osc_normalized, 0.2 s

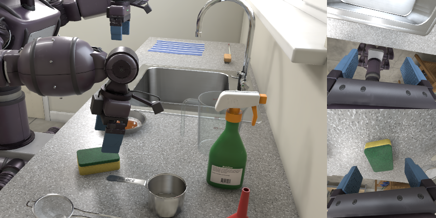R 670 -537 991, -20 -10 -97, 46 -89 -1, 94. L 552 1 1116, 0 0 -100, 0 -100 0, 94. Camera 888 -1165 1362, -13 90 -41, 99 16 4

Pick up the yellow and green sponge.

[-0.094, -0.027, -0.147, -0.071, 0.113, 0.006, -1.00, 0.000, 0.000, 0.000, 0.000, 0.000, 0.000, -1.00]
